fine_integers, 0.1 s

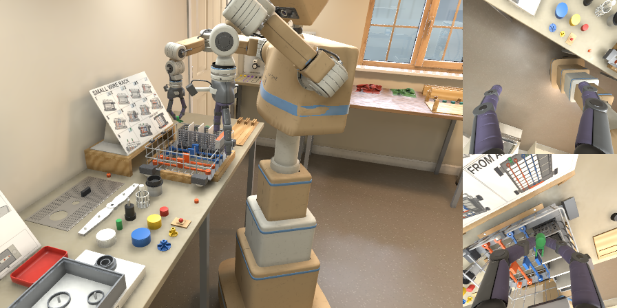R 430 -364 182, 0 0 -100, -84 -54 0, 12, tips 0 -14 145, 0 15 146. L 370 421 397, 0 0 -100, 0 -100 0, 126, tips 0 75 146, 0 -74 147. Base. Camera 529 1186 725, -21 -88 -43, -98 22 3
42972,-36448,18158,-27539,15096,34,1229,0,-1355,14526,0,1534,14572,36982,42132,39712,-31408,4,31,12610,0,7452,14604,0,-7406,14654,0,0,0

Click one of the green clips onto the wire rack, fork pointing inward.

45280,-34180,18499,-28696,12764,53,42,0,-485,14172,0,163,14052,36995,42137,39702,-31422,1,33,12610,0,7452,14604,0,-7406,14654,-1,-1,-1
